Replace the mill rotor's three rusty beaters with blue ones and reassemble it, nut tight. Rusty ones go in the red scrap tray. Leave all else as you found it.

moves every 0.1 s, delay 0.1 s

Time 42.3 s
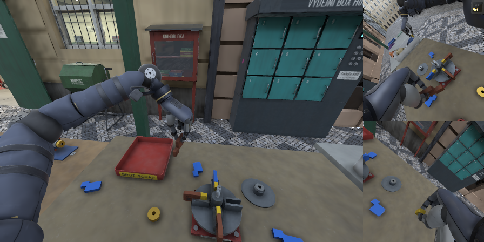C528 R612572298500600500513500599000t515538624i516558625m507545563r490542556l478542551e637556206 L496571354501600501404500528000t515465624i516444626m507455563r490457556l478458551e412546327

L450509533501460500500
L453518531501462501500
L457528528500466501500
L467541521500474500500
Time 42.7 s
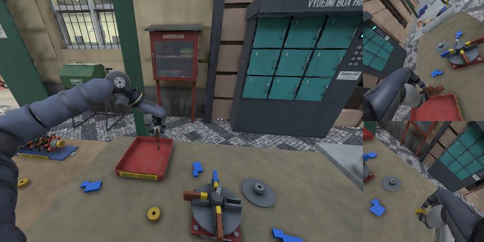C528 R612572298500600500513500599000t515538624i516558625m507545563r490542556l478542551e637556206 L472579370500600501407500464000t515465624i516444626m507455563r490457556l478458551e391550313

L479551514501483500500
L490558507501492501500e491514492
L498559502500497501500e496510496
L500551499
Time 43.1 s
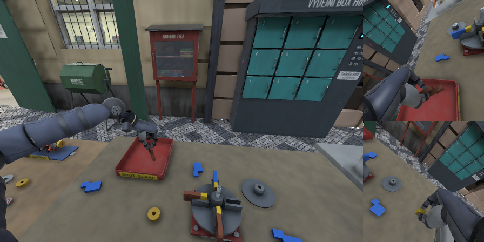C528 R612573298500600500513500599000t515538624i516558625m507545563r490542556l478542551e637557206 L466601374499600501414500450000t515465624i516444626m507455563r490457556l478458551e387556309

L501541499
L500529499
L500520499
L500509500
